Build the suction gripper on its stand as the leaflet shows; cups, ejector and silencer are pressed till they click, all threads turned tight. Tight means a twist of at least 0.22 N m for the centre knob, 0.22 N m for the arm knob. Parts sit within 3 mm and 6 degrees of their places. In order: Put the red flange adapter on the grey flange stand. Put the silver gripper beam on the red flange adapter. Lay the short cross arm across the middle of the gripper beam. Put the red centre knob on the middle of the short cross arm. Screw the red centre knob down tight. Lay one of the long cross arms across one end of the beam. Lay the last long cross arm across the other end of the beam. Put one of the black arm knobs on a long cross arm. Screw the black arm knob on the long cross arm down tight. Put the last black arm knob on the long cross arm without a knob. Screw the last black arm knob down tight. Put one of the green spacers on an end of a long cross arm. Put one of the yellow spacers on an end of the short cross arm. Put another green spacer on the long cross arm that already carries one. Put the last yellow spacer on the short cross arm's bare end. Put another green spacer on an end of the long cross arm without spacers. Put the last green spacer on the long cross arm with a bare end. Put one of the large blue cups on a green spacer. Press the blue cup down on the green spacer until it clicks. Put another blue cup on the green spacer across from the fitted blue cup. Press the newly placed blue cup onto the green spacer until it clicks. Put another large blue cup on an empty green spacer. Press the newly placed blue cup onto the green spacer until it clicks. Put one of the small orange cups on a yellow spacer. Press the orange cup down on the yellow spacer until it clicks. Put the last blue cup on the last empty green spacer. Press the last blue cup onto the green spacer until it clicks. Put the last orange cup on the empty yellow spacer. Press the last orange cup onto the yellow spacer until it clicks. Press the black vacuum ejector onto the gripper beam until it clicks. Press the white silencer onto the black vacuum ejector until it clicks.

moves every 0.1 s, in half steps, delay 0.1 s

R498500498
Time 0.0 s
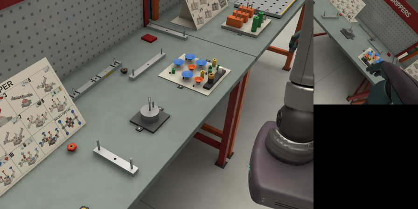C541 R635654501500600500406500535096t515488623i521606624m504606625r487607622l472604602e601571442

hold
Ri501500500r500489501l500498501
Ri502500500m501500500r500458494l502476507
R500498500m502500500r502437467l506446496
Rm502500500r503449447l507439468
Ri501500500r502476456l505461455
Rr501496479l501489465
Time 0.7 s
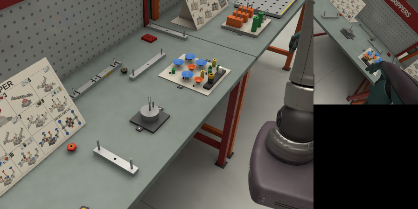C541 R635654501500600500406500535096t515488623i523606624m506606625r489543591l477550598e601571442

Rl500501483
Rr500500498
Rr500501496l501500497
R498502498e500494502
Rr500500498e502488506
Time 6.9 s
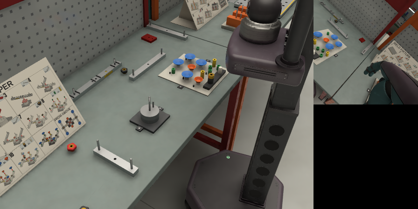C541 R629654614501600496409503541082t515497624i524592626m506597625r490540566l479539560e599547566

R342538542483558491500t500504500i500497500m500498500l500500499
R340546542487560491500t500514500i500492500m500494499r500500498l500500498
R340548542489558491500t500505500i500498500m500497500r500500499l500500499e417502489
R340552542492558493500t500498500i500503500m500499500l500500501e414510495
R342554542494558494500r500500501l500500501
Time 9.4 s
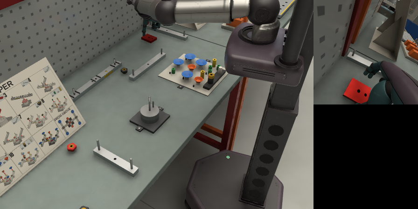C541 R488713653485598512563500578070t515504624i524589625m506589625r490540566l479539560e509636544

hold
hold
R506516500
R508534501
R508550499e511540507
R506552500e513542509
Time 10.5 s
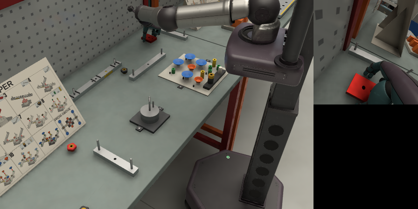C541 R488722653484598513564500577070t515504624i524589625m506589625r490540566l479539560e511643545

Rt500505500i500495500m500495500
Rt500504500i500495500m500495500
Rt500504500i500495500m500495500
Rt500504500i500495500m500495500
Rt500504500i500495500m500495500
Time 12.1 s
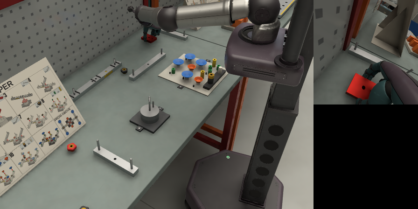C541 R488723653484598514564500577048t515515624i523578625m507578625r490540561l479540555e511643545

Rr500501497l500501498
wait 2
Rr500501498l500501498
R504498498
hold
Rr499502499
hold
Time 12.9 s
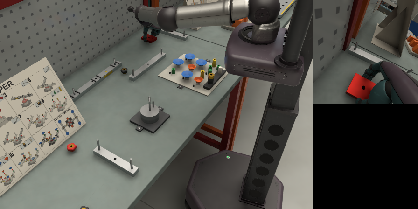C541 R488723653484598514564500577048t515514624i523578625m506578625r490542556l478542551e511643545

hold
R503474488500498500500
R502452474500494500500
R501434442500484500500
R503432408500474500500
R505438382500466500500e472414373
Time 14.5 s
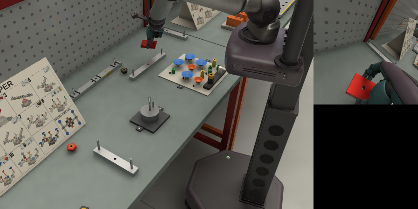C541 R489701600479598504515499599048t515514624i523578625m506578625r490543556l478542551e513590504

R505468356500458500500
R505470356500458500500
R505470358498458500500
R505472358498458500500e562432481
R503474358498458500500e560442475
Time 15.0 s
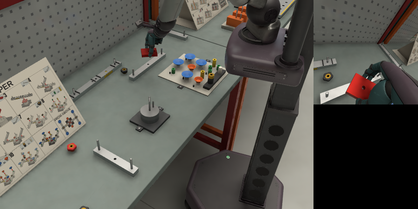C541 R489695571480598498487499599048t515514624i523578625m506578625r490543556l478542551e526569501

R503474356500456500500e561452467
R505476358500458500500e560460457
R505476356500458500500e560466453
R507478358498458500500e560472451
R505480356498456500500
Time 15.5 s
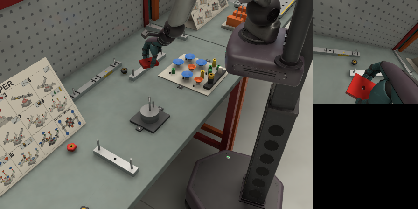C541 R490690540482598492457499590048t515514624i523578625m506578625r490543556l478542551e538559494

R505482356498456500500
R505484356498458500500
R505488356500458500500t501522496i500488499
R505494358500458500500
R505502364500458500500
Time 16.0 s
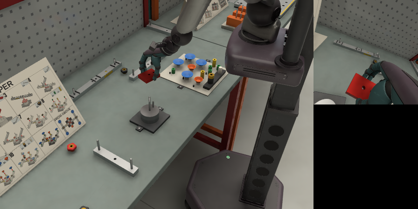C541 R490686511485598487433500574048t515514624i523578625m506578625r490543556l478542551e549556483

R505520390498466500500
R504534422498476502500
R503530458
hold
R502506494
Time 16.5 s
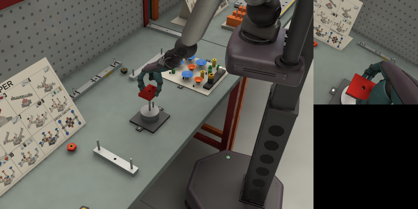C541 R491690491488598484419500558048t515514624i524578626m506578625r490543556l478542551e551558478

hold
hold
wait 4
R502496504
hold
hold
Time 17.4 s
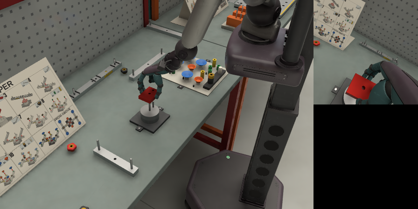C541 R491691490488598483418499557048t515514624i524578626m506578625r490543556l478542551e550559478

hold
hold
R504500504498500502500
R504504504496502504500
R504506504
R502510504
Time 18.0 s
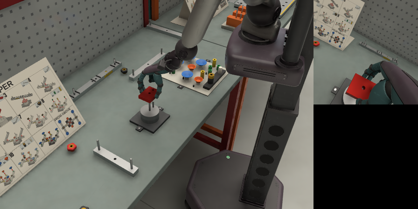C541 R491691490487598483418499558048t515514624i524578626m506578625r490543556l478542551e549558479

R502512502
R502512502
R504508502t503523496i498488498m500489497
hold
hold
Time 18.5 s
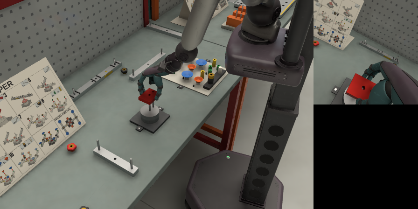C541 R491694490486597482419499558048t515514624i524578626m506578625r490543556l478542551e546560480

hold
R502522500500498500500
R502544500500496500500
R502564500
R502568500
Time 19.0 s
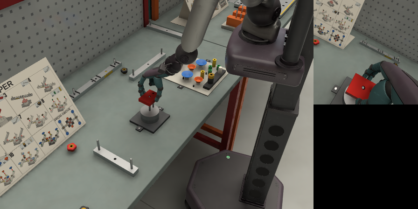C541 R491696490486597482418499558048t516514624i523578626m506578625r490543556l478542551e543562480

R504566500
R504560502
R504542502
Rt501523496
hold
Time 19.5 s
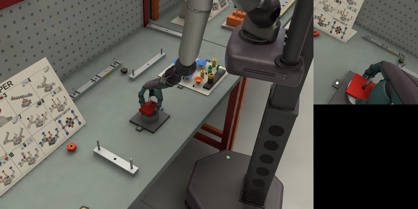C541 R491709490487597482418499557048t516514624i523578626m506578625r490543556l478542551e533573478

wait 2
Rt500517498i500491499m500493499
Rt500506500i500497500m500497500
Rt500499500i500501500m500501500
Rt500497500i499503500m500503500
Rt500496500i500505500m500505500
Rt500493500i500509500m500510501r500498504l500499504
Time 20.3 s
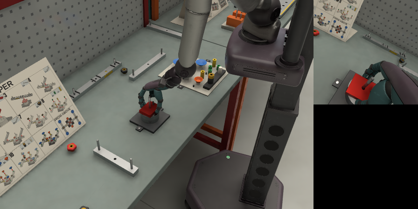C541 R491710490486597482418499557053t516511625i523580626m507579624r490543556l478542551e532574478

Rt500495500m500511501l500499503
Ri500504500m500511501r500498507l501498506
Rm500504500r500500504l500500503
Rm500498500r500500504l500500503
Rl500500502
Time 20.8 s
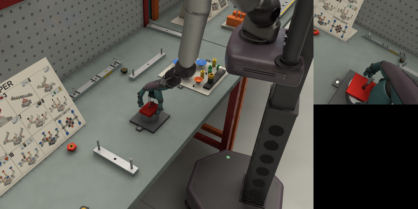C541 R491711490487597482418499557068t516506625i523588626m507591625r490541562l478540556e532575478

Rr500500502
Rr500500502
Rl501500501
Rr500499501
R502492500r500499501
R502460500l500499501
R500422502
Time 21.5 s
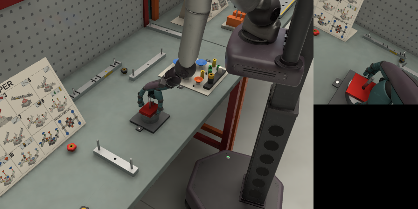C541 R491710490487597482418499557067t516506625i523588626m507588625r490540566l479540559e532574478

R491388511
R478376526502500500500t499505500i500496500m500494500
R452394550504500496500t500502500i500501500m500499500
R428424575506500494500t500509500i500497500m500496500r500500498l501500499
R406458593508500495500t500504500i500497500m500495500r500501500l501500500
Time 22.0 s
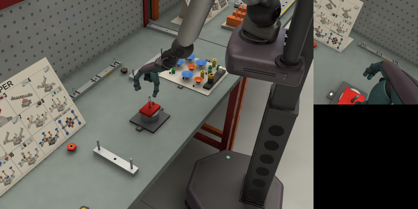C541 R486690495487598483418499557062t515508625i523586626m507585625r490540566l478539560e545559483

R396484604508498495500t500504500i500491500m500495500r500501500
R393506608509498493500t500503500i500496500m500495500r500500501
R395520610509500493500t500503500i500496500m500497500
R397530608510500495500
R397536606510500495500t500510499i500493499m500495499r500500498l500501498
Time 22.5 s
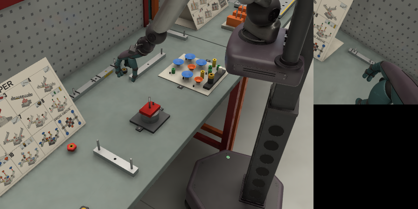C541 R465689515492599488417500556049t515515625i523579626m506578625r490540566l479539560e537561491

R398542604510500495500t500503499i500498499m500498499r500500499l500501500
R400548604508500495500t500499500m500501500l500500501
R402556603508498495500r500500501
R404560601508498495500
R406566599508500495500t500499500
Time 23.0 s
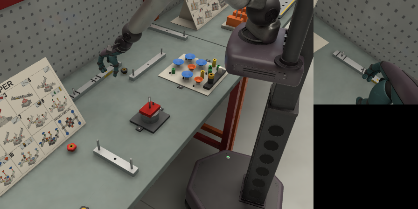C541 R445699535497600495417500556045t515517624i523577625m507578625r490540566l479539560e521576499

R410572593508500497500
R422580580506500496500
R437580565506500498500
R461560541
R480534521
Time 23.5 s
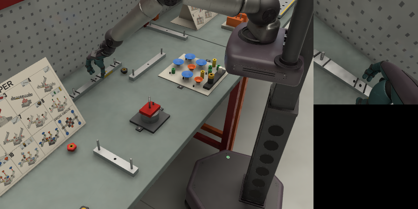C541 R430712551501600499417501556046t515516624i523577625m507578625r490540566l479539560e509599506

hold
hold
R502500502
hold
R502502502
R502522504
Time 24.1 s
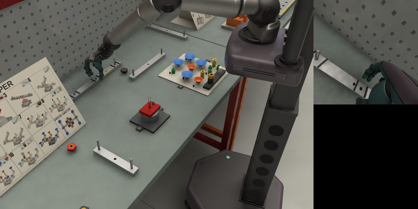C541 R427716554500600500417500556046t515516624i523577625m507578625r490540566l479539560e508605507

R502540504t500505500i500496500m500495500
R502538504
Rt500505500m500495500
R502508502t500504500i500497501m500495500
Rt500504500i500497501m500495500
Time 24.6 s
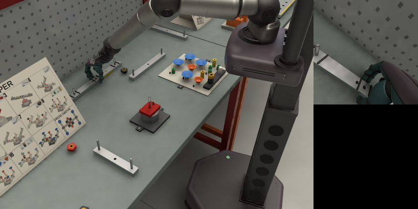C541 R427722554500600500417500556037t515520624i523573625m506573625r490540566l479539560e507609508

Rt500504500i500496500m500495500
Rt500504500i500494500m500495500
Rt500504500i500494500m500495500
Rt500499500i500495500m499500500
R504498500t500504499i500498499m500498499l500500499
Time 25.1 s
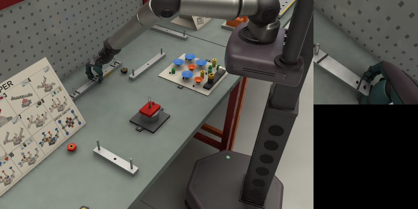C541 R427722554500600500417500556027t515525625i523567626m507567626r490540566l479539560e507610508

Rt501513497i500495498m500494497r500500498l500500498
Rt501521494i499491497m500490496r500500497l501500497
Rt501522494i499489497m499489496
Rr500500497l501501497
Rm499489496r500500497
Rt502520494i498489497l500500498
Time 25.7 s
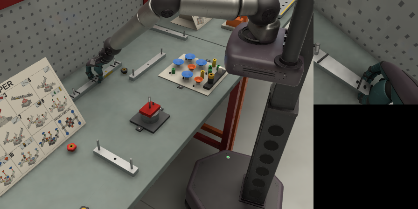C541 R427722554500600500417500556025t515527624i524566625m506567625r490540563l479539557e507610508

Rr500500497l500500498
hold
Rr500501497l500501498
hold
Rr500501498l500501498
hold
R504496500
Rm500489496r499501499l500501499
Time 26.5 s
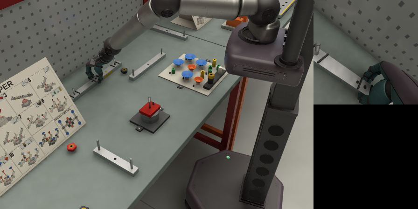C541 R427722554500600500417500556025t515527624i523566625m506567625r490541557l478541552e507610508

hold
R502496500
Rr500502499
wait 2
R498458494500490500500
R493420485500478500500
R488390471500454500500
R487380457498432500500
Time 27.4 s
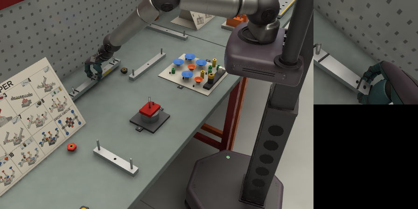C541 R426717553500600500413500550025t516527624i523566625m506566625r490543556l478542551e507605510

R490388445498416500500
R493394439498410502500
R501402436500406502500
R509408437500406504500
R519416435498404504500
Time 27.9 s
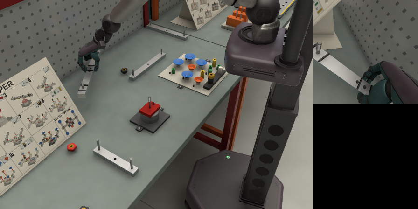C541 R425700543502600501400502503025t516527624i523566625m506566625r490543556l478542551e515585536

R527422438498404502500
R537428437498404502500
R543434437498406502500t500521494
R553440436496406500500
R559444434496406500500
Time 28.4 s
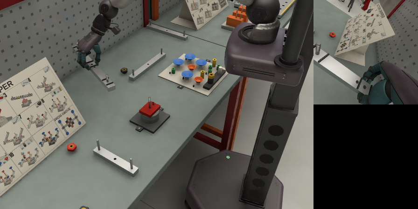C541 R431685529500600502422501438025t516526624i523566625m506566625r490543556l478542551e523583556

R567448433496406500500
R573452434498406500500e498508506
R582458432498406498500e496504496
R588462433498406498500e493502489
R596466431498406498500e491500485
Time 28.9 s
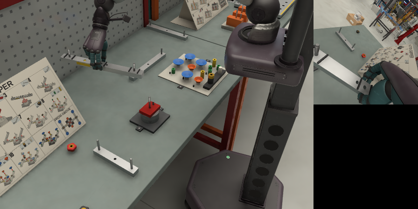C541 R444677516499600501474501403025t515526624i523566625m506566625r490543556l478542551e525584561

R604472432498406498500e491498483
R614478431498404498500e492494479
R622486429498404498500e490492475
R628498430498404498500e488492471
R636514430498406498500
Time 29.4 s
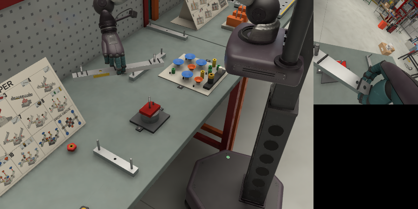C541 R464673502499600501537501407025t515526624i523566625m506566625r490543556l478542551e524582558

R638540435498412498500
R631564442500422498500
R602584458500444498500
R566590473500464498500
R535566489
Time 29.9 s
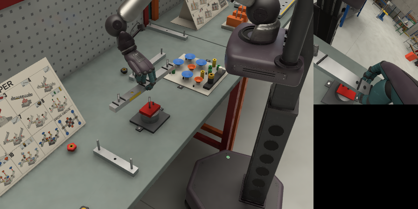C541 R488684491499600500579501438025t515526624i523566625m506566625r490543556l478542551e521583552

R518536497
hold
R506500500
hold
hold
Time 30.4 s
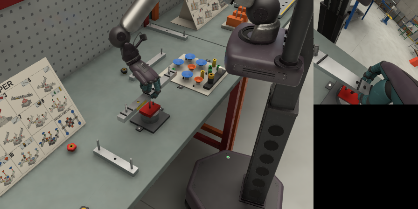C541 R491691490500600500582500443025t515526624i523566625m506566625r490543556l478542551e518588551

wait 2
R502498500
R502504500
R502508500
R502510500502502498500
hold
